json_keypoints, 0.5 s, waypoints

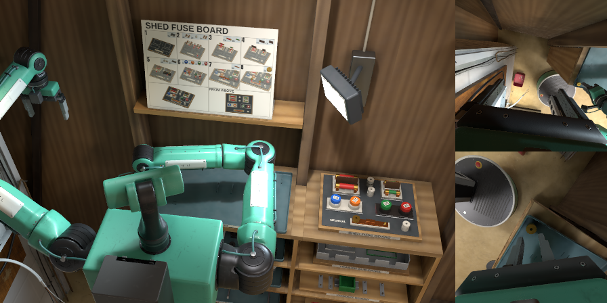R 411 142 57, 0 0 -100, 76 65 0, 29. L 499 478 341, 0 0 -100, 0 -100 0, 110. Base. Camera -673 -312 1387, 71 12 -69, 15 -99 -2
{"right": {"points": [410.5, 141.6, 176.7, 392.1, 125.9, 56.7, 429.6, 157.8, 56.8]}, "left": {"points": [499.6, 478.2, 461.4, 499.4, 413.0, 341.5, 499.4, 543.0, 341.3]}, "base": [0.0, 0.0, 0.000]}

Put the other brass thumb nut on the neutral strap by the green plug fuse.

{"right": {"points": [409.8, 147.5, 146.2, 393.0, 129.2, 26.3, 426.3, 165.5, 26.2]}, "left": {"points": [499.6, 478.0, 461.4, 499.5, 412.9, 341.4, 499.4, 542.9, 341.3]}, "base": [0.0, 0.1, 0.000]}
